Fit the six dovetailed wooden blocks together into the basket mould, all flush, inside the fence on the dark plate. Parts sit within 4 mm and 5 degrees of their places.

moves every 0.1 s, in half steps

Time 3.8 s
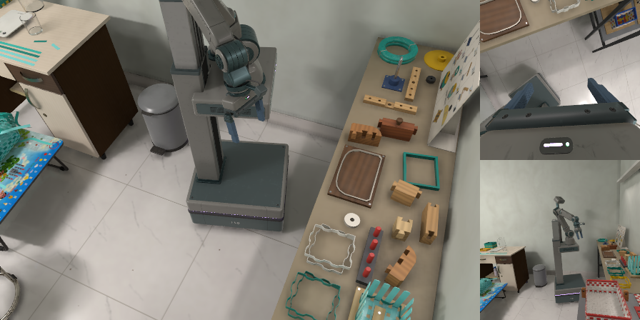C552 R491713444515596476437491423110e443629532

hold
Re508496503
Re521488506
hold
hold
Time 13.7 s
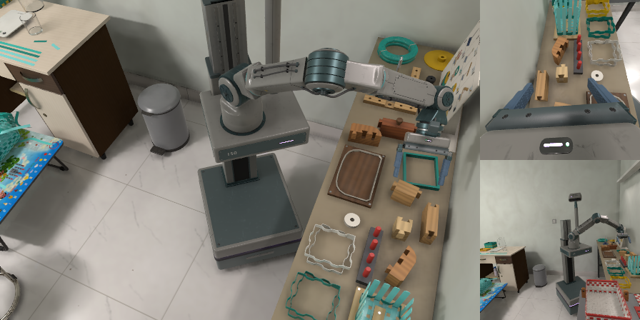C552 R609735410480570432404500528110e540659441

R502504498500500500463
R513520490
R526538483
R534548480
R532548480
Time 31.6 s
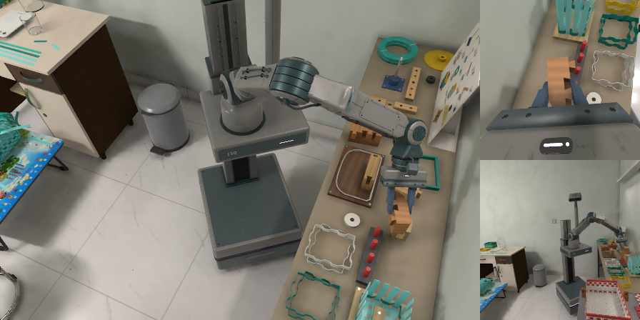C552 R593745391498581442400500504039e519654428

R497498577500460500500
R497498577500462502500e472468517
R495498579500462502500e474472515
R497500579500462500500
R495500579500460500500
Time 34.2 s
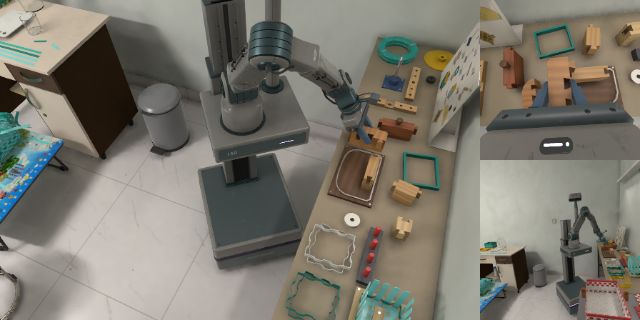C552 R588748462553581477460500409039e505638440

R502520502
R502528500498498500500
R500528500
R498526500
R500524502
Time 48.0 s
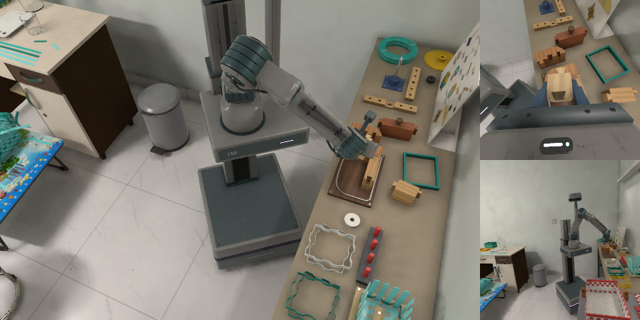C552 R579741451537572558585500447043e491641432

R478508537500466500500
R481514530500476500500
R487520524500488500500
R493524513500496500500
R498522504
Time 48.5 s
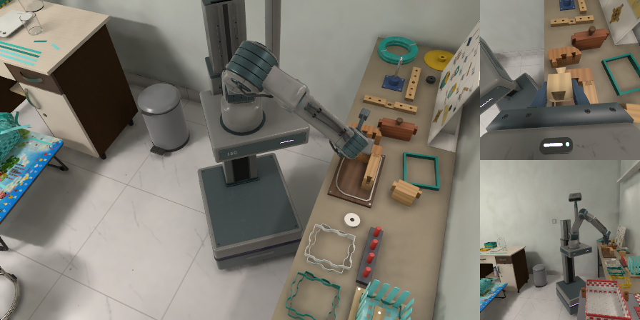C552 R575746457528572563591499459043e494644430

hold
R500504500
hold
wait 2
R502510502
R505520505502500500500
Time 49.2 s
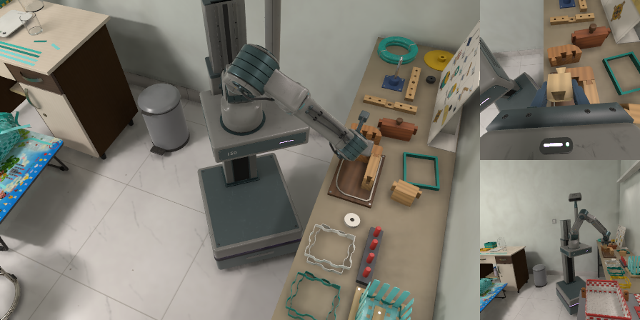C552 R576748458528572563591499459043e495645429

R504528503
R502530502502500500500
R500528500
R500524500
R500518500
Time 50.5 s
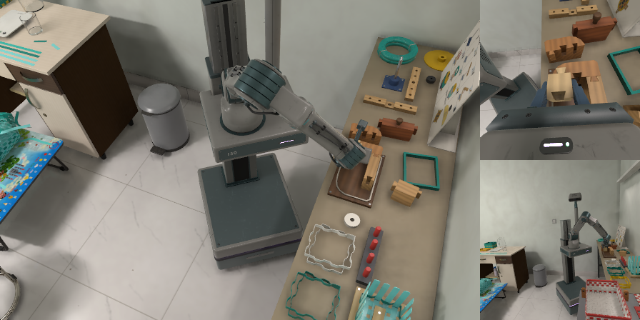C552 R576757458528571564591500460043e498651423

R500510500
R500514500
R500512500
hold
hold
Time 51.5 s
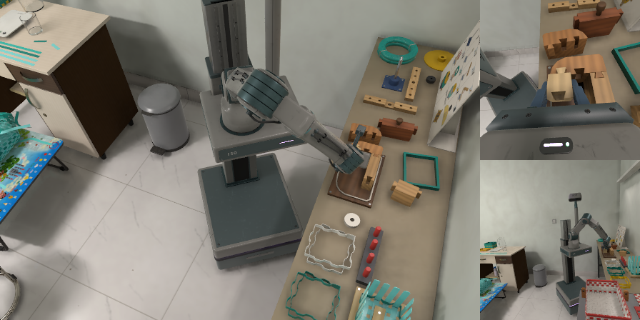C552 R576763458528571564591500459043e500656420

R500518500
R500514500
hold
hold
hold
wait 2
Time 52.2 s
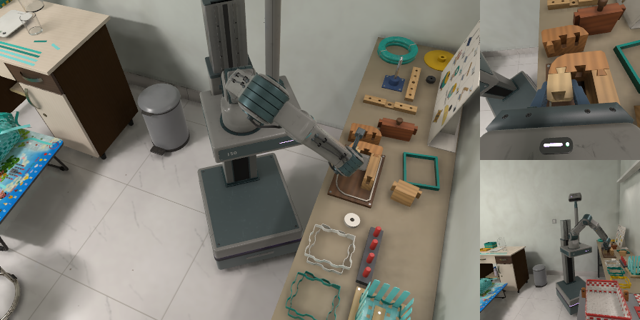C552 R576765458528571564591500460043e500658418

R500502500500500500528
hold
hold
hold
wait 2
R500468500
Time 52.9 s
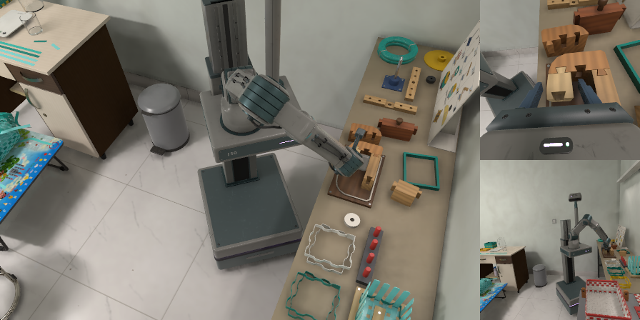C552 R576766458528571564591500460071e500659418

R500438500498500500500
R501436506496494500500
R503458512494486503500
R508474515491476505500
R510480519487468506500
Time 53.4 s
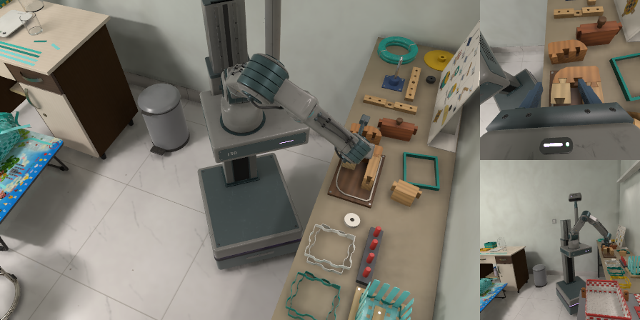C552 R577754460522574563595500468071e501649427

R509488523484464504500
R509492521482462502500
R508496519482462502500
R508496517482462502500
R508498517484464500500
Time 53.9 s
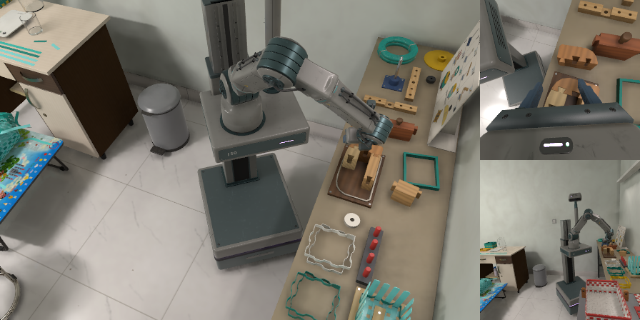C552 R579752465500583555600500500071e513645435

R510498517484464498500
R510498515484464498500e531496523
R510500515481462496500e529496523
R510500515483462496500
R510500515483462494500
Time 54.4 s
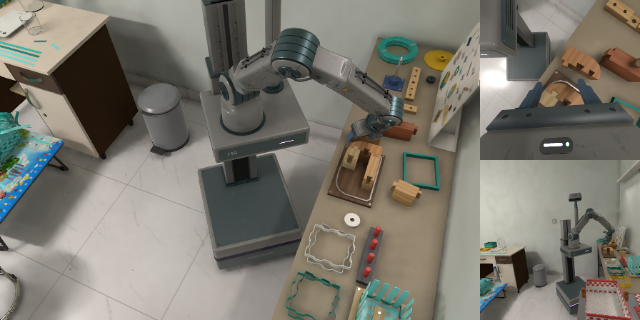C552 R581752469486591540595500532071e521644441

R512500515485464494500
R510500515485464492500
R512500515485464492500
R514500514485464490500
R514500514487464490500
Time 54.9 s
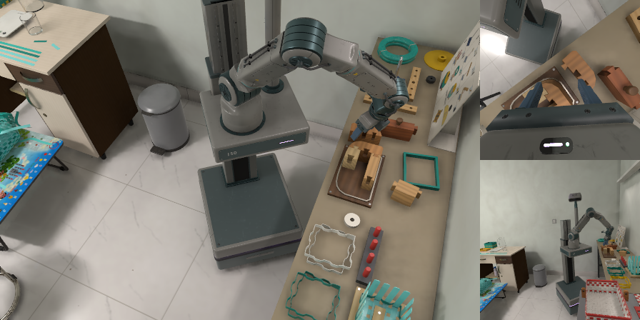C552 R585752473483596522579500561071e526642448

R514502516489462489500
R514502518488462487500
R516502518488464487500
R516500518490464485500
R518502520490464485500
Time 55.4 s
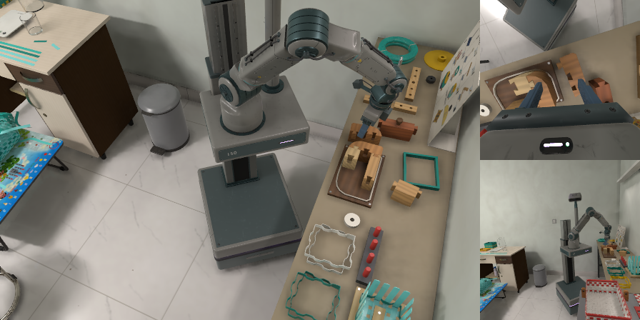C552 R588753477489599507555500583071e528640454

R519504524492464485500e508498513
R521506526492464487500e509500509
R519508522495472489500
R517508522497480490500
R512512519499490494500
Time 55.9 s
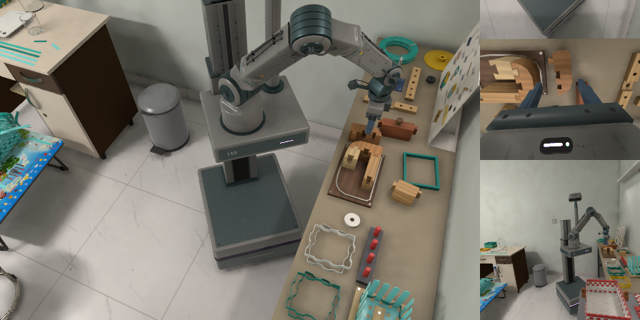C552 R593754483499600500531500595071e531639457

R510518515500496498500
hold
hold
hold
hold
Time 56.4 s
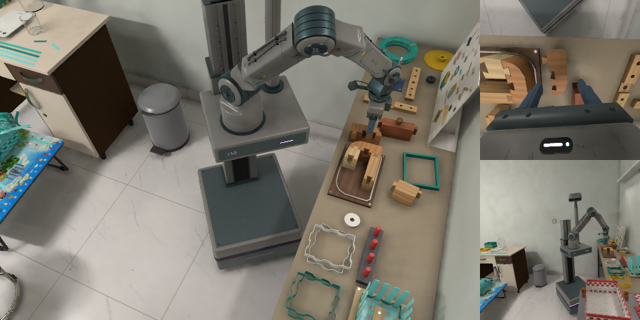C552 R594757485500600500530500596071e533641457

hold
R498520498500500500492
R495540495500502500500
R496554497
R498550498
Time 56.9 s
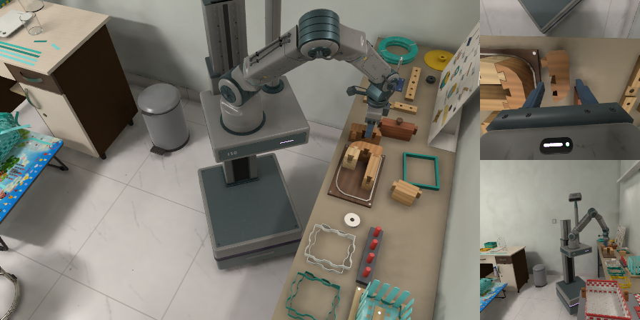C552 R594763484500600500531500595063e536643457

R498542500
R500530500
R498516500
hold
R500500500
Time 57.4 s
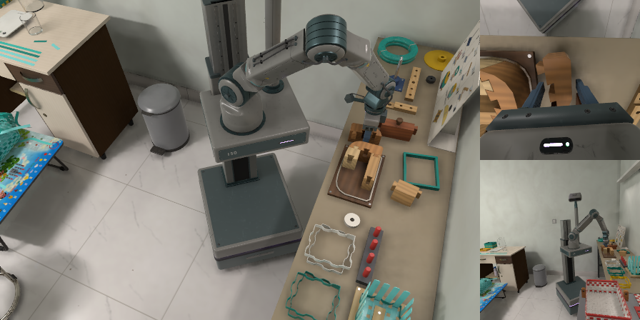C552 R594770484500600500531500595063e540647457

hold
R500500500500500500460
R500500500500500500460
R500500500500500500460
R500500500500500500490
R500500500500500500490
R500500500500500500490
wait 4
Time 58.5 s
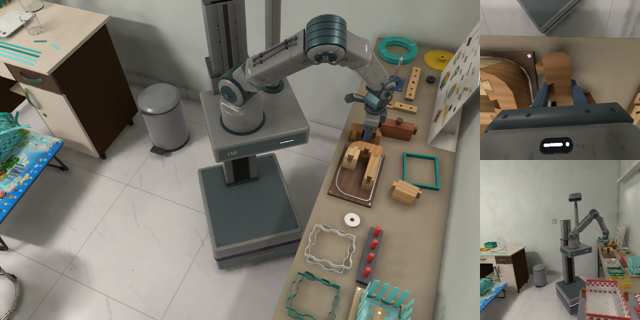C552 R594770484500600500530500595039e540647457

R500468498
R500434498
R498412500500498500500e450462500
R498416500500494500500e451468498
R499436494500484500500
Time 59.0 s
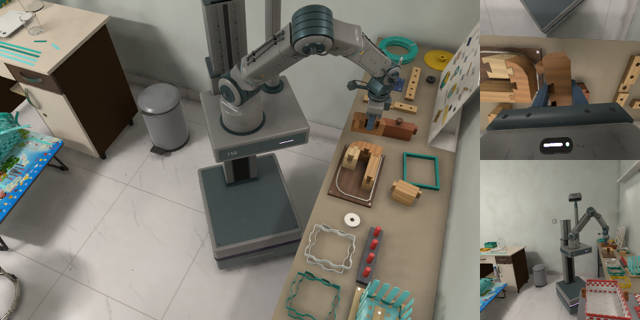C552 R594754484500600500528500596039e531640457

R497454490500474500500
R494466487500466500500
R492470481500460500500
R489474477498458502500
R489480475498460502500
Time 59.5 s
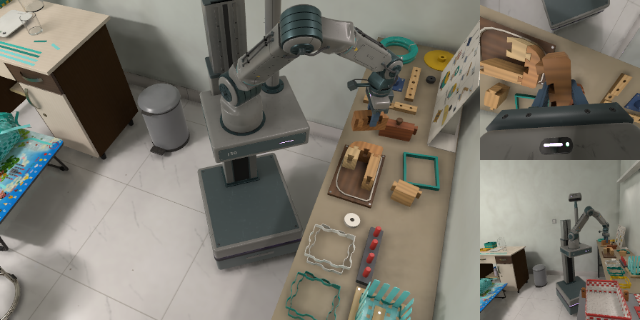C552 R592745480500600500495500600039e524637454

R491484475500460500500
R489488473500460500500
R489490473500460500500e480508470
R489492475500460502500
R491494473500458500500
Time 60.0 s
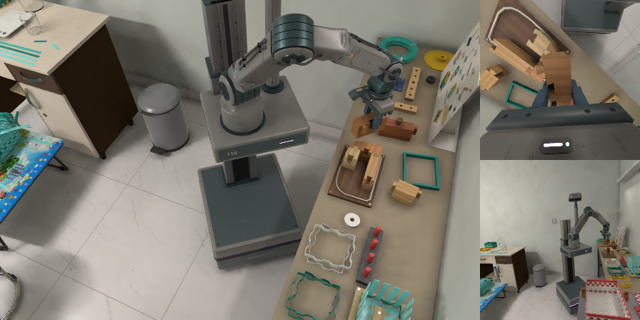C552 R589743473500600500461500592039e519638447

R489494473500458500500
R489496475498460500500
R489498475498460502500
R489498477500460502500
R489498475500460500500
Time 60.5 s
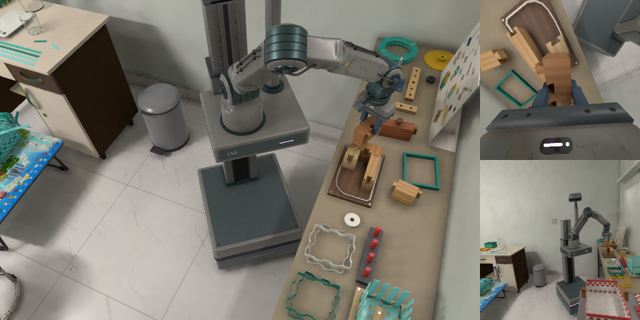C552 R587742467500600500431500572039e514641441

R491498477500460500500e482516468
R491500477500460500500
R491500477500460500500
R489500477500460500500
R489498477498460500500
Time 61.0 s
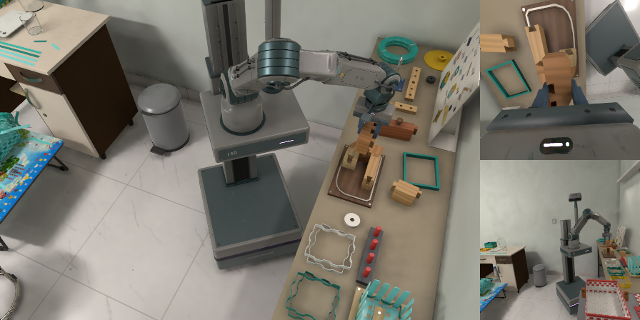C552 R585742461500600500411500546039e510645434

R489500475498458500500
R489500477500458500500
R489500477500460502500
R491498477500460502500e485524472
R491498477500460500500e483524472
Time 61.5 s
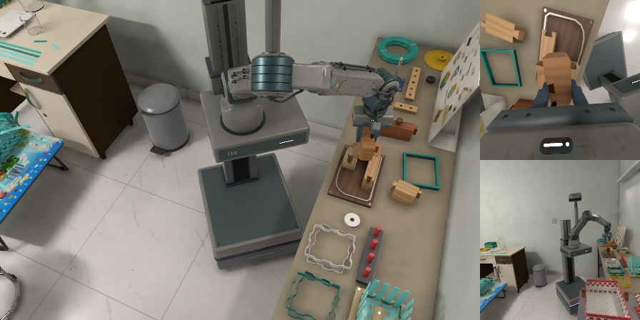C552 R582742455500600500400500508039e506649428

R489500475500460500500
R489500475500460500500
R491500477498460500500
R491498475498460500500
R489498475500460500500
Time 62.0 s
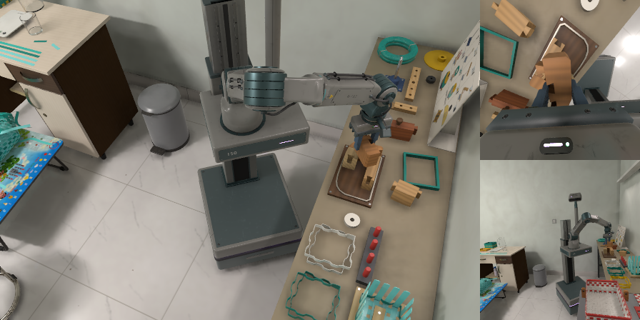C552 R579742449500600500404500472039e501654422

R489498475500458500500e481526474
R489500475500460500500
R489500473500460502500
R489500473500460502500
R489500471500458500500
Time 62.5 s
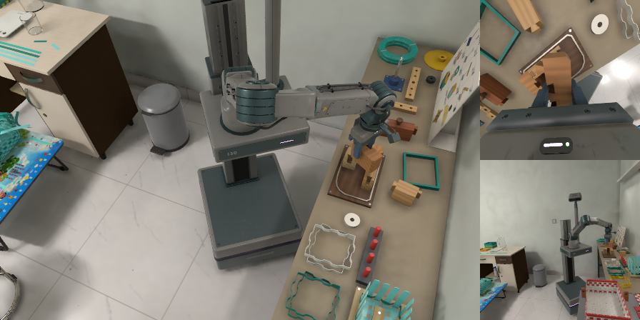C552 R577742442500600501420500440039e496660417

R488500469500460500500
R486500469500460500500
R486500469498460500500e478526483
R486502467498460500500e476526483
R486504467500462500500
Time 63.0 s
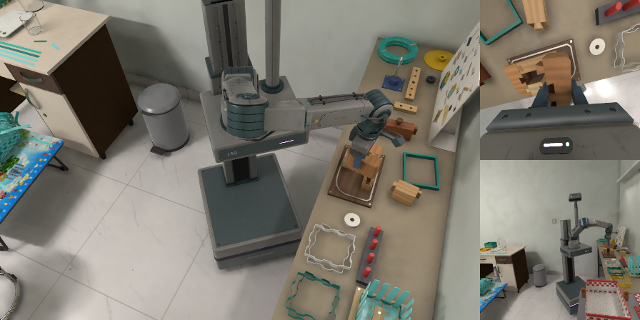C552 R573743434500600500446500416039e490666412

R486508467500466500500
R489516473500478500500
R492520481500488500500
R497522490
R498520498
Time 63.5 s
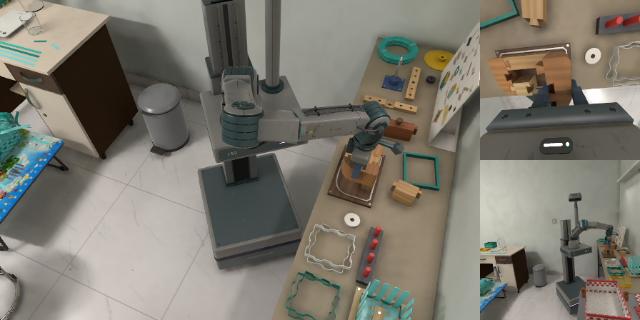C552 R571747429500600500459500409039e487670410

R498512500
R500504500
hold
hold
hold
R500508500500498502500
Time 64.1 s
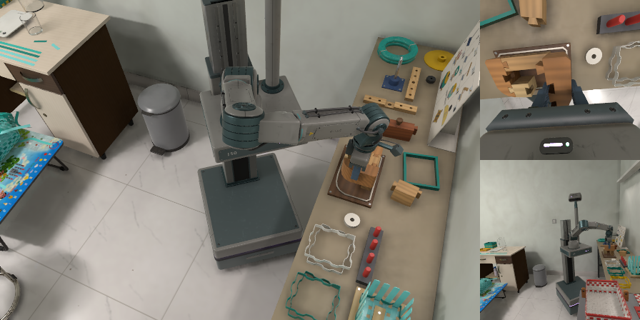C552 R571749429500600500459500409039e487671409

R500520500502498502500
R500528500502498502500
R498528500
R498526500e505520491
R500522500
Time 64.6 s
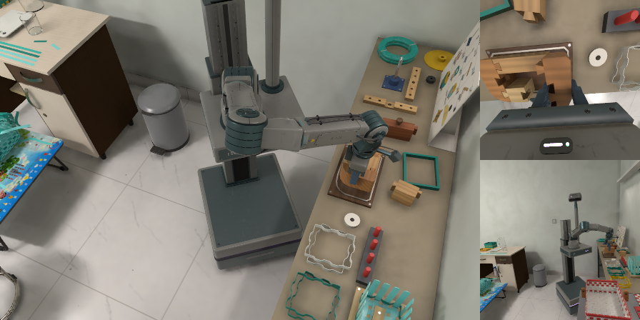C552 R571756429499600501460501408039e489674408

R500518500
R500514500
hold
hold
hold
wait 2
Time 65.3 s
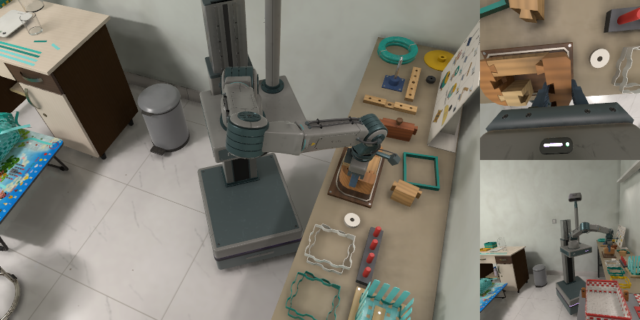C552 R571758429499600501460501408039e489676407

R500506502
R500512502
R500514502
R498510500
hold
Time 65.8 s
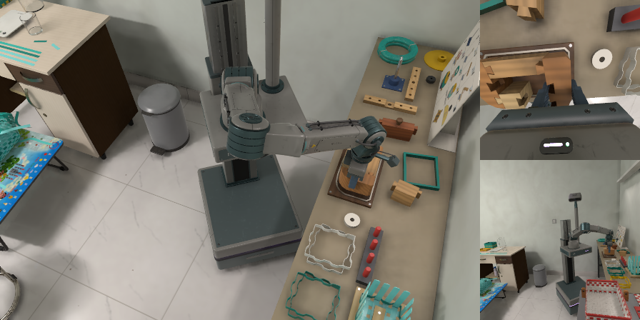C552 R571761429499600501460501408039e490677407

hold
hold
R500508500
R500518500
R500524502
R500524502
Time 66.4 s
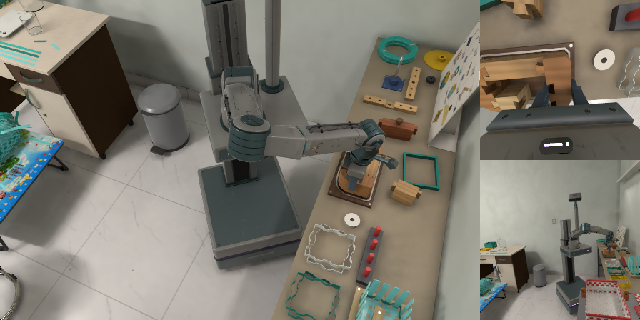C552 R571763429499600501460501408039e491679406

R500520500
R500514500
hold
hold
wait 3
R500502500500500500531
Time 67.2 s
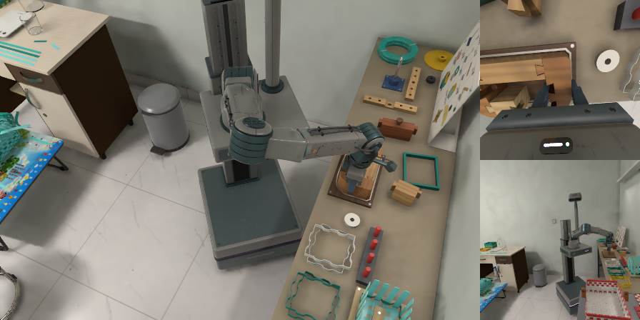C552 R571767429499600501460501408039e491680406

hold
hold
hold
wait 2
R500470500e492490503
R502440500e487476508
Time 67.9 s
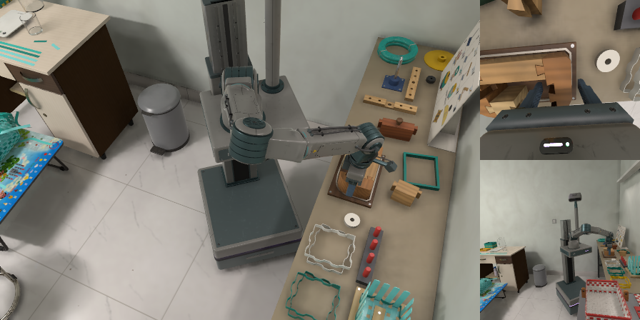C552 R571767429499600502460501408070e491679406

R510434501497500494500
R522450501495502489500
R538468501491506479500
R548478500487508471500
R552484500484508466500
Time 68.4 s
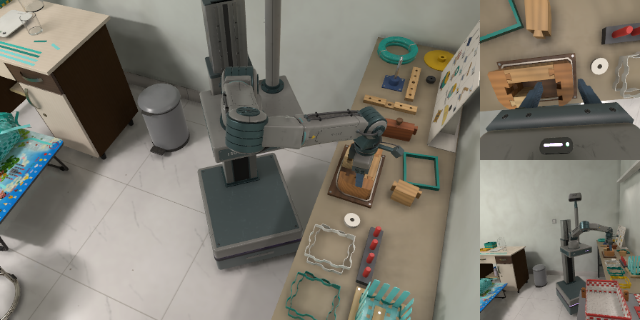C552 R578754429512599495457501410070e489673408

R552488500482506464500e499488506
R550494500482506464500e502494504
R550496500482508466500e510496503
R550496498482508466500
R550498498482508466500
